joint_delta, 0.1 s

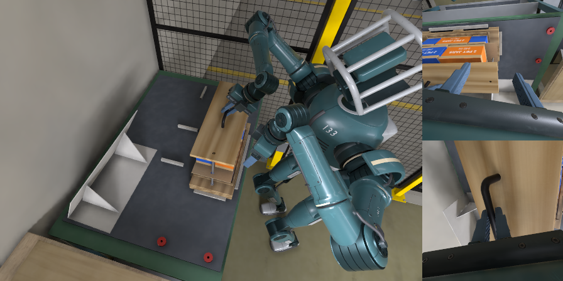R joints 132 33 -104 123 -89 94 20, 418 -145 317, 53 -26 -80, -73 34 -59, 11. L joints 118 40 -77 111 -68 95 -146, 384 101 376, 23 -20 -95, 68 74 0, 78. Torso joints 368. Base. Camera 591 491 985, -11 -60 -79, -99 16 1

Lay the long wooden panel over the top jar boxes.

R496499498504494498505489 L500501500501500500500500 B500500500
